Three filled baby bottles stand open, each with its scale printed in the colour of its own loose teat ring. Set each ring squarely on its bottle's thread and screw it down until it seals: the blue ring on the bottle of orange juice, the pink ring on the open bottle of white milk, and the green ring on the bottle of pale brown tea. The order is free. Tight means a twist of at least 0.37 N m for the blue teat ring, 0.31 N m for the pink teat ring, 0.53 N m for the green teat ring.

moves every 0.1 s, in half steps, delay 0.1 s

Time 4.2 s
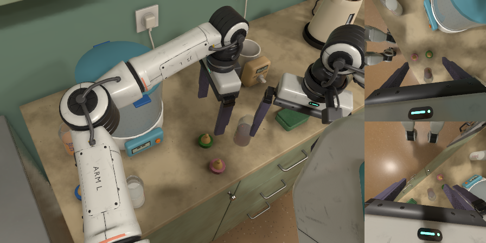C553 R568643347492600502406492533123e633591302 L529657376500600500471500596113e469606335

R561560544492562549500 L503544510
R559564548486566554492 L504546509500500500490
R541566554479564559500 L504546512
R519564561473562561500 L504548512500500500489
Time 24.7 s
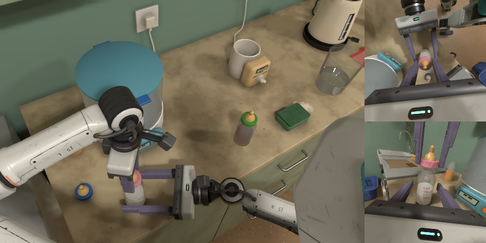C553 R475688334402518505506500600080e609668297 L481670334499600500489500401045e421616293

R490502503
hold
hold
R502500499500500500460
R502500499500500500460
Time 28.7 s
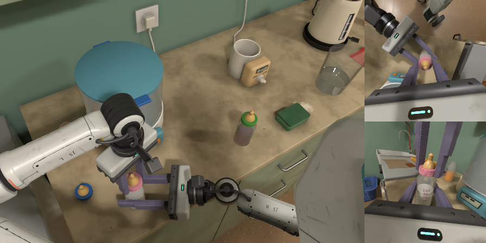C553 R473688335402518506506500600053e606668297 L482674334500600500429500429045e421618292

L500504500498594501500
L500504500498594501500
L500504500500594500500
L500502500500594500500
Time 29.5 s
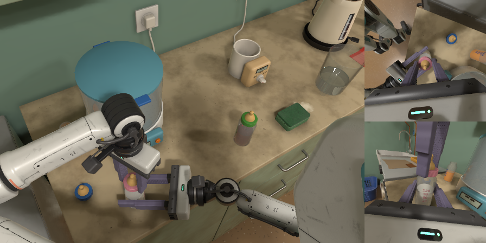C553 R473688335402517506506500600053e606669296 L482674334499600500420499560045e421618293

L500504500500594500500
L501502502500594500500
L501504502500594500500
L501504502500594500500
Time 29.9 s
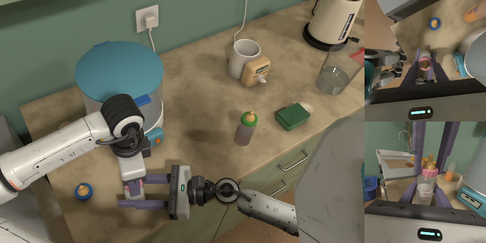C553 R473688335402517506506500600053e606668296 L482674334499600500479500598045e420619293

L501502502500594500500
L500502500500594500500
L500504500500594500500
L500504500500594500500
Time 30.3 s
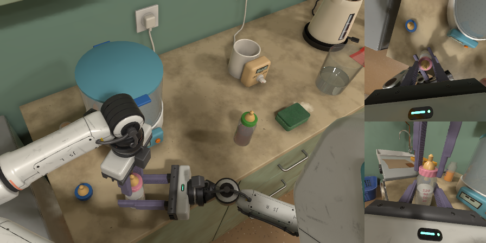C553 R473688335402518506506500600053e606668296 L482674334499600500548500588045e421619293

L501504502500590500500
L501502502500586500500
L502504499500576500500
L502502499500564500500
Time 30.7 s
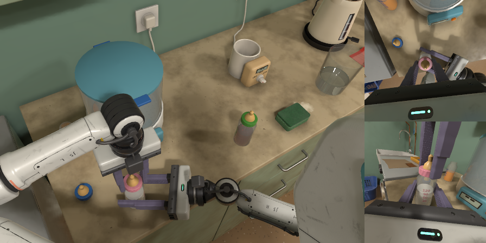C553 R473688335402518506506500600053e606668297 L482674334499600500592501539045e421619293

L502504499499550498500
L500504500499540498500
L502504499500534500500
L502504499500534500500
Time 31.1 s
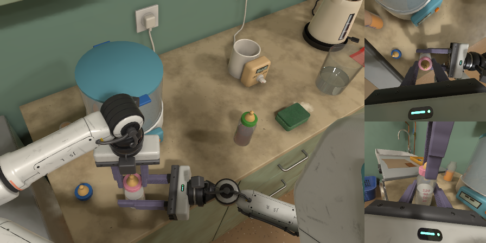C553 R473688335402518507507500600053e606668297 L482674334500600500600500505045e421620293

L502504499500530500500
L500504500499520498500
L502504499499516498500
L502504499500514500500
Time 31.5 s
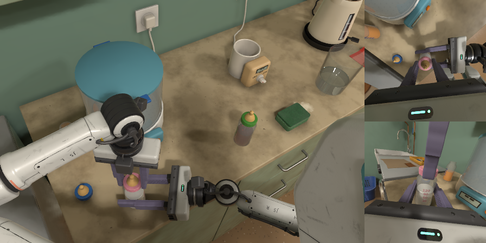C553 R473688335402518508508500600053e606668297 L482674334500600500599500488045e421620293

L502504499500514500500
R500500500500500500500 L500500500500500500500
hold
hold
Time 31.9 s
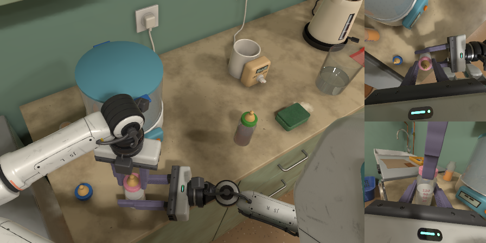C553 R473688335402518508508500600053e607668297 L482674334500600500599500486045e421620293

hold
hold
R500500500500500500527 L498500501500498500523
hold
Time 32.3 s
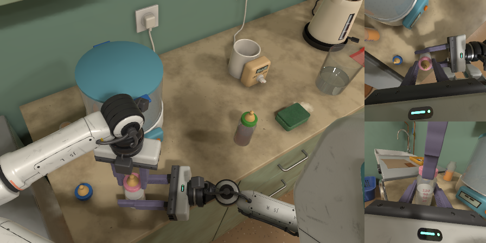C553 R473688335402518508508500600053e606668297 L482674334500600500599500486045e421620293

hold
L500500500
hold
hold
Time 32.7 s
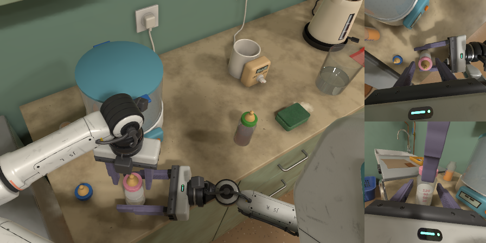C553 R473688335402518508508500600080e606668297 L482674334500600500599500487068e421620293

hold
R503500500 L500488500
R508498501 L500472500
R516498501 L500452500500496500500
R522498499 L497436500500486500500
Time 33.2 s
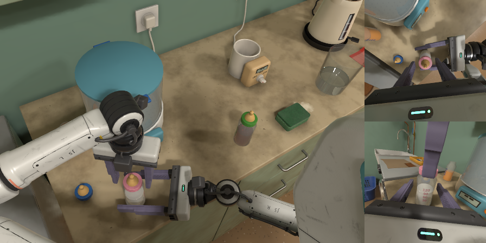C553 R474688335402518508508500600080e607668297 L482671334500600500599500487068e421619293

R523496497 L488442501500458500500
R523494497 L480458503500426500500
R524496499 L474476502500410500500
R524496499 L472488503500406500500
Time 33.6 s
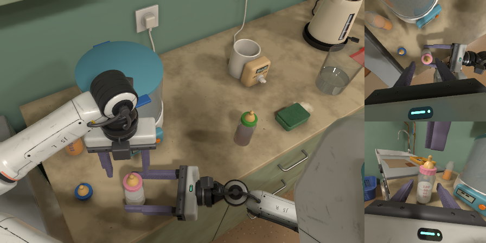C553 R479687334402518508508500600080e613667297 L479659335500600500598500519068e421618294

R524494499 L472496503500404500500
R524494499 L474500502500404500500
R525496496 L475500504500404500500
R526496498 L474498505500404500500
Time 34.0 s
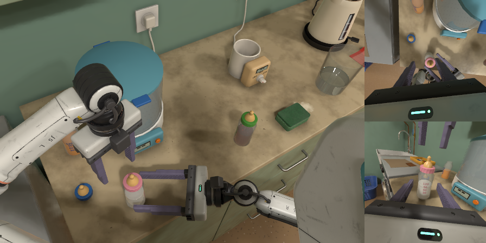C553 R484686334402518508508500600080e618667297 L473658335500600500561500579068e420618290

R526494501500502500500 L472498503500406500500
R527494502 L474500502500406500500
R527494502499504498500 L474500502500404500500
R528494504499506498500 L474500502500404500500
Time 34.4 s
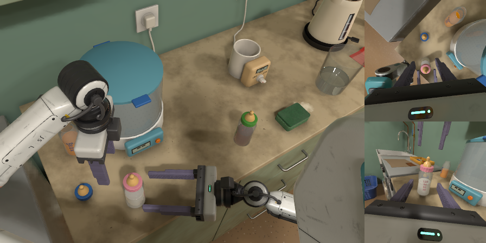C553 R490685334402518509509500600080e624665297 L467658336500600500493500600068e418619287

R529494508500508497500 L472500503500404500500
R530492513500510497500 L472502503500406500500
R529492515500512497500 L475502504500406500500
R529492518499514498500 L475504504500404500500
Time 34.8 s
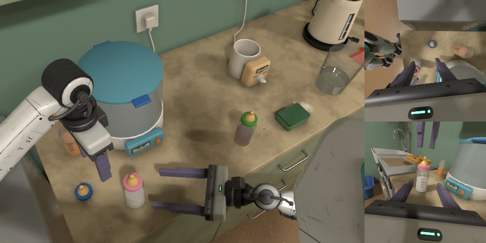C553 R497683336403520515515500599080e631659299 L461658337500600500428500569068e417619283

R526490521499516498500 L474508502500404500500
R521492521500518500500 L474510502500406503500
R519492521500518500500 L472514503500406503500e497508487
R519492521500518500500e495460514 L475522504500404500500e497510482
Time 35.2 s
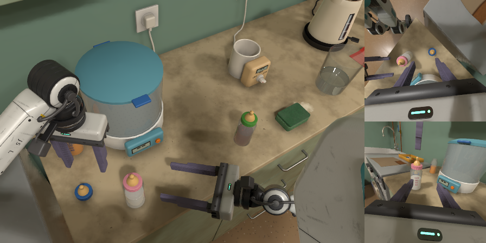C553 R502681340406521527528500596080e635645304 L456659337500600500400500503068e416619280

R518492524502518499500e494452512 L475538504502404499500e495508476
R520492523501518502500e491454512 L475554504501406502500
R519492521501516502500e495474506 L477572503500416500500
R515494519501516502500e495488504 L480584503500428500500
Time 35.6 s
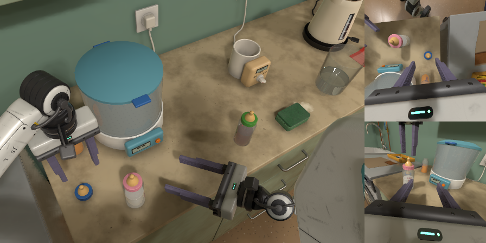C553 R507679345411520540541500591080e634634307 L450667338500600500423500436068e415621275

R511494514501512502500e497492502 L484572502500446500500
R507496510501508502500e498496501 L490550500500462500500
R505498506501504502500e498496501 L494528499501478502500
L497512500501492502500
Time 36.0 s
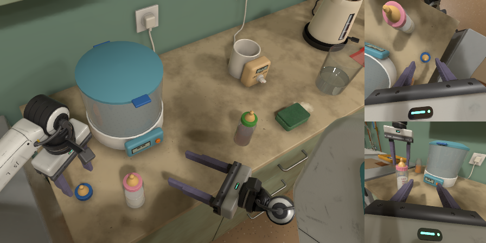C553 R510678348414519548549500587080e634632308 L446683339500600499458500409068e415621271

hold
hold
L500520500
L500544500
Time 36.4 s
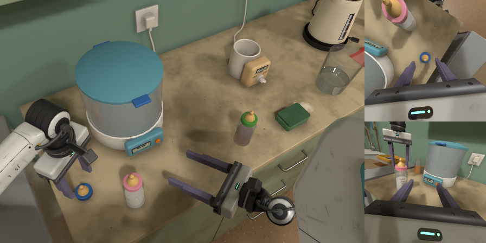C553 R510678349415518549549500587080e634632308 L446684339500600500461500408068e415621271

L500558500
L503560500
L503548500502500499500
L500530500502500499460
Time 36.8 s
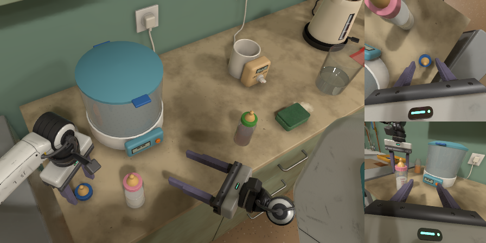C553 R510678349415518549549500587080e634632308 L446696339500600500461500408068e415621271

L497514500500500500460
L500504500500502500460
hold
L500498500500500500460
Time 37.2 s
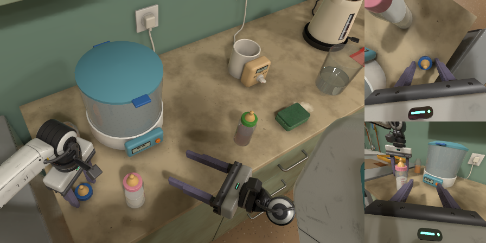C553 R510678349415518549549500587080e634632308 L446700339500600500460500408046e415621271

L500500500500498500490
L500498500500500500490
L499486506500500500490
L495470514
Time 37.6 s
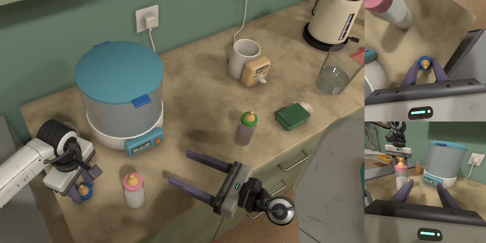C553 R510678349415518549549500587080e634632308 L446700339500600500460500408045e415621271

L491448522500494500500
L489426526500488500500
L489408531500480500500
L486400538500468500500
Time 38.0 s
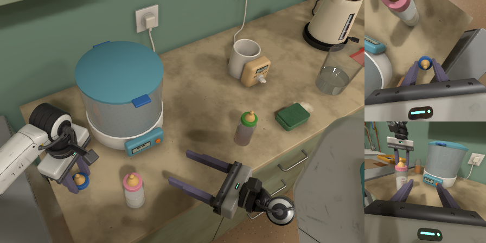C553 R510678349415518549549500587080e634632308 L445689343500600500465501406045e415621273

L479408554498446501500
L473426571498426501500
R501500502 L468458583500414500500
L467484586501410502500
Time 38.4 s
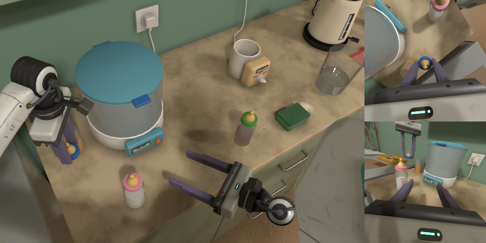C553 R510678349415518549549500587080e634632308 L440669355501600500503500400045e418620285

L470502576501418502500e528492559
L476510564501432502500e524490545
L483514541502458503500
L492514519502480503500
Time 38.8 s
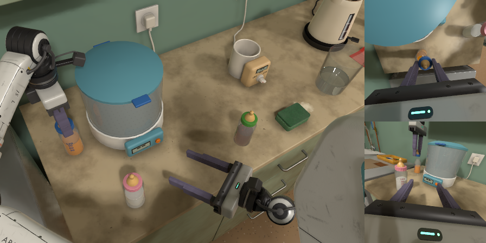C553 R510678349415518549549500587080e634632308 L434667371501600500560499420045e424618299

L496510505
L498506501
hold
hold
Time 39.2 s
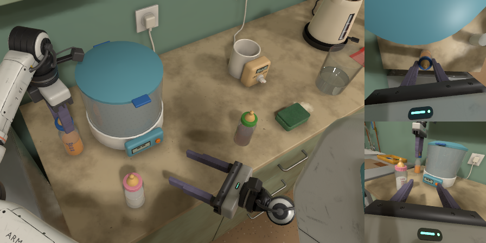C553 R510678349415518549549500587080e634632308 L433669373500600501567501426045e424618300

hold
L500502500
L500508500
L500510497
L500510497
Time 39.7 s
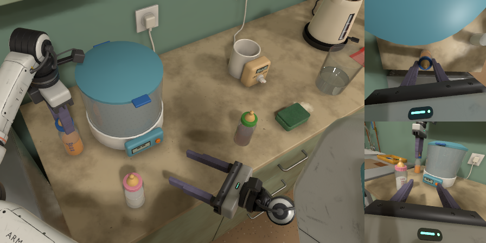C553 R510678349415518549549500587080e634632308 L433671373500600501567501426045e424619300

L500510500
L500510500
L500510500
L500500500
